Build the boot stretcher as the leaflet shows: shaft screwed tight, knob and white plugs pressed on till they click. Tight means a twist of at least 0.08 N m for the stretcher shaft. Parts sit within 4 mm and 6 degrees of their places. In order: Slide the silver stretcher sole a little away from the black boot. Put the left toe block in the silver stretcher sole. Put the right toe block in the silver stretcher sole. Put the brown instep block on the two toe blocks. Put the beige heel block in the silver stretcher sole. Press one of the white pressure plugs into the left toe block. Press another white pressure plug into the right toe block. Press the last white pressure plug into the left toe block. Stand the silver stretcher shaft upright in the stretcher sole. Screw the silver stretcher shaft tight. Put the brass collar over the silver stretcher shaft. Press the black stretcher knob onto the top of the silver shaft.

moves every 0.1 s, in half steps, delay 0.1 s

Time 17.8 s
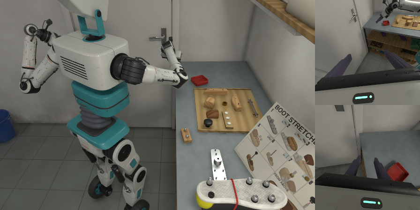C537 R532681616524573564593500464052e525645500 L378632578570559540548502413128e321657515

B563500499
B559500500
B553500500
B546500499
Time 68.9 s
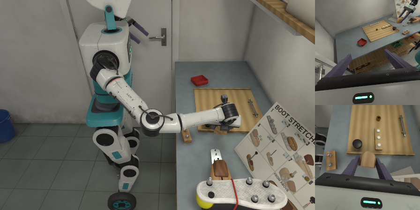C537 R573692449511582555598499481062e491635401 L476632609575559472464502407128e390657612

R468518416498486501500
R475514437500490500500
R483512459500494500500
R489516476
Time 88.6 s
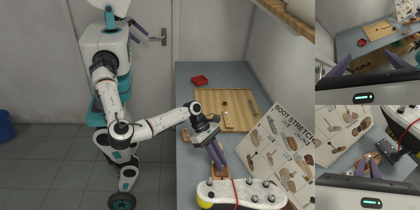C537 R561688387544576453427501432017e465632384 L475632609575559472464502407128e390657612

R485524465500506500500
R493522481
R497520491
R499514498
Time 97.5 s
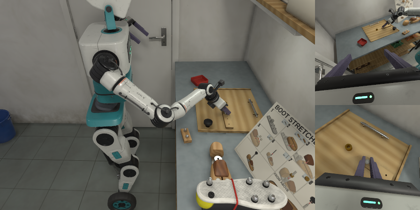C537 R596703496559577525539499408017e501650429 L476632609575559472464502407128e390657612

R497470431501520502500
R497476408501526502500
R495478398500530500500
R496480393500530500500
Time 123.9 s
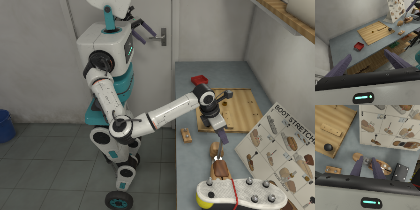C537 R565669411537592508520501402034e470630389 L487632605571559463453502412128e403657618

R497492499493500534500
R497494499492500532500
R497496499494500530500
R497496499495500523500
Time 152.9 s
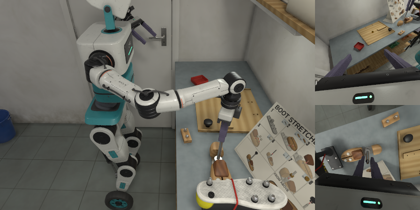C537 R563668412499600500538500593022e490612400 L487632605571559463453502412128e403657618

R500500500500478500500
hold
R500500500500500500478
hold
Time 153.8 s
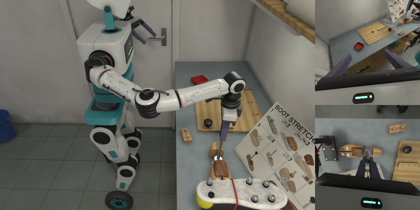C537 R563668412499600500520500598013e490612400 L487632605571559463453502412128e403657618

R500500500500544500500
R500500500500584500500
R500500500500602500500
R500500500500604500500
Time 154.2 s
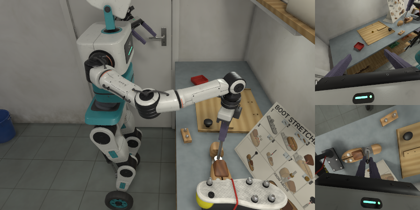C537 R563668412500600501559500581013e490612400 L487632605571559463453502412128e403657618

R500500500500604500500
R500500500500606500500
R501500502500606500500
R501500502500606500500
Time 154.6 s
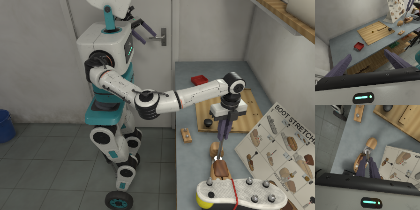C537 R563669412500600501599500515013e490613400 L487632605571559463453502412128e403657618

R501500502500606500500
R501500502500606500500
R500500500500604500500
R500500500500604500500
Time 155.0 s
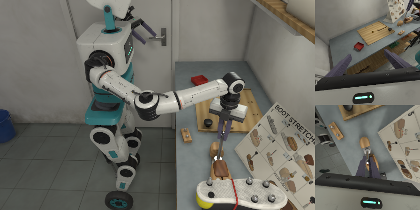C537 R563669412501600501580500440013e490614400 L487632605571559463453502412128e403657618

R501500502500606500500
R501500502500606500500
R501500502500606500500
R502500499500606500500
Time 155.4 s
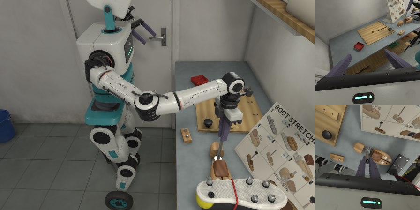C537 R563669412501600500514500401013e490615400 L487632605571559463453502412128e403657618

R502500499500604500500e505514507
R500500500500604500500
R500500500500606500500
R500500500500606500500
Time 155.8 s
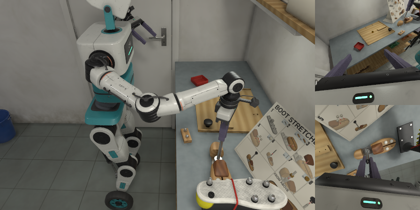C537 R563669412501600500439500420013e490617401 L487632605571559463453502412128e403657618

R500500500500606500500
R500500500500606500500
R500500500500606500500
R500500500500606500500
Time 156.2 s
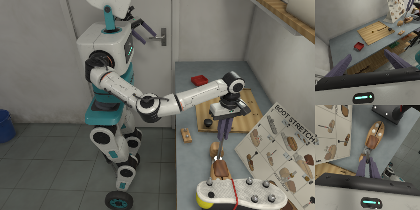C537 R563669412500600499401500488013e491618402 L487632605571559463453502412128e403657618

R500500500500606500500
R500500500500606500500
R500500500500606500500
R500500500500600500500
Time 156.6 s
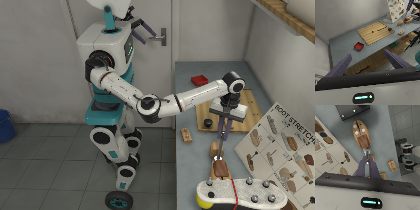C537 R563669412500600500421500561013e491620403 L487632605571559463453502412128e403657618

R500500500500564500500
hold
R500500500500504500500
hold
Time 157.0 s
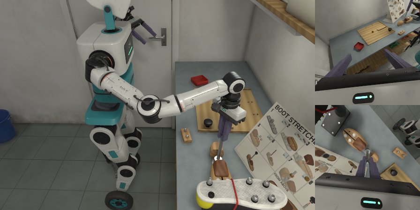C537 R563669412500600500450500586013e491621403 L487632605571559463453502412128e403657618

R500500500500500500517
hold
hold
hold
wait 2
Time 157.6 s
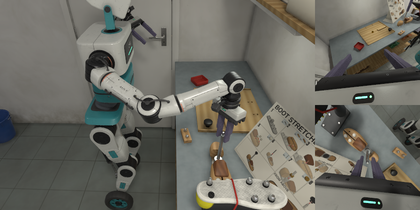C537 R563669412500600500449500586030e491621403 L487632605571559463453502412128e403657618

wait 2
R500494500500458500510
R500486500500416500500
R500482500500402500500
R499482498500400500500
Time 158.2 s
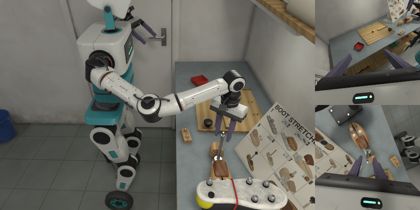C537 R563667412500600500420500560040e491619403 L487632605571559463453502412128e403657618

R499482498500400500500
R500484500500400500500
R501484502500400500500
R500482500500400500500
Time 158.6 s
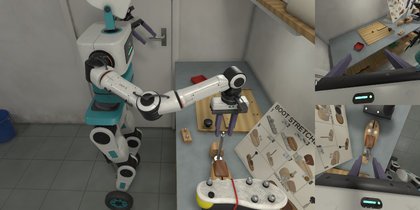C537 R563663412500600500401500489040e491616402 L487632605571559463453502412128e403657618

R500482500500398500500
R500482500500398500500
R500484500500400500500
R500484500500408500500
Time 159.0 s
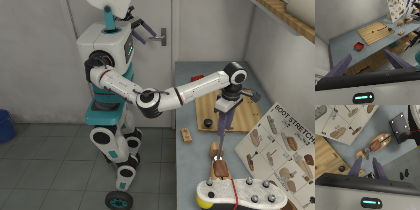C537 R563659412500600500436500423040e491613402 L487632605571559463453502412128e403657618

R500490500500442500500
R500496500500478500500
hold
hold
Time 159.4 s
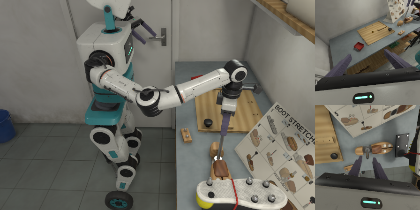C537 R563657412500600500467500406040e491611402 L487632605571559463453502412128e403657618

R501482504
R506468511
R522480539499494492500
R539500569501486485500
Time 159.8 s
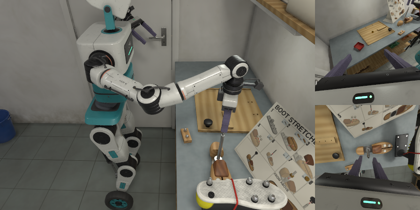C537 R564653414501600500467500406040e492609403 L487632605571559463453502412128e403657618

R548514587500484481500
R551516594499484479504
R552518598501484478500
R552518598501482478500
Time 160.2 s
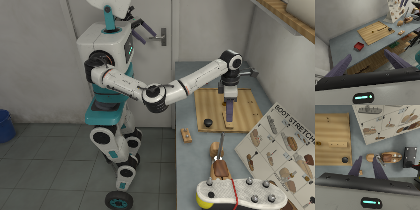C537 R575656433516599500479504402040e496612407 L487632605571559463453502412128e403657618

R549522597501482478500
R546524598501482478500
R542526600503482478500
R540528600503482478500
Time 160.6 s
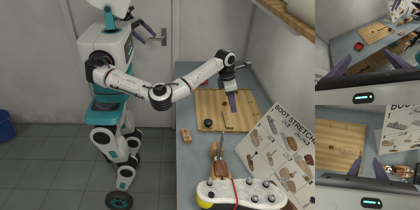C537 R585661454531595504493506400044e501616415 L487632605571559463453502412128e403657618

R536532600501482478500
R529536600500482477500
R523540600500482477500
R519542600501484478500
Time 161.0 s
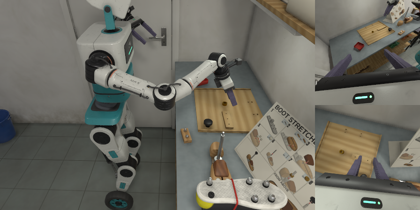C537 R592668476545589509508507401044e504621423 L487632605571559463453502412128e403657618

R516546598501484478500
R512548598501482478500
R507548597503482478500
R506548595503482478504
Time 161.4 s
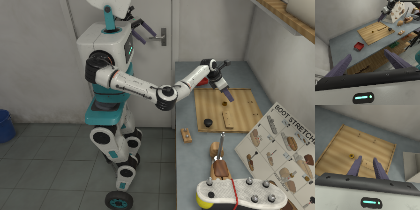C537 R595678498556581516521505402044e506629431 L487632605571559463453502412128e403657618

R505548592501484478500
R505544585500484481500
R505536566501488485500
R503522544500492489500
